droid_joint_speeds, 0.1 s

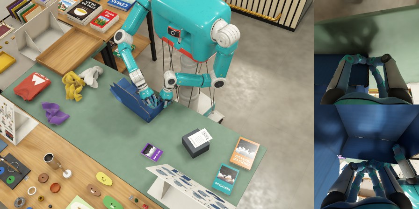R joints 55 13 -68 75 68 -46 -78, 437 109 93, 7 64 -77, -79 50 35, 0, tips 0 -6 124, 7 0 123, 0 6 125, -7 0 125. L joints 3 3 -36 109 -8 -94 -7, 357 112 28, 33 1 -94, -70 67 -24, 6, tips 0 8 116, 8 0 117, 0 -12 119, -14 0 120. Torso joints 544. Base. Camera 994 894 1501, -34 -46 -82, -72 69 -8

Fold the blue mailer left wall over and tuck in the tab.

[-0.01, -0.05, -0.01, -0.06, -0.01, 0.03, -0.01, 1.00, 0.000, 0.000, 0.000, 0.000, 0.000, 0.000, 0.000, 0.000, 0.000, 0.000, 0.000, 0.000, 0.00, 0.00, 0.00, 0.00, 0.00, 0.00, 0.00, 1.00, 0.000, 0.000, 0.000, 0.000, 0.000, 0.000, 0.000, 0.000, 0.000, 0.000, 0.000, 0.000, 0.000, 0.000, 0.000, 0.00]
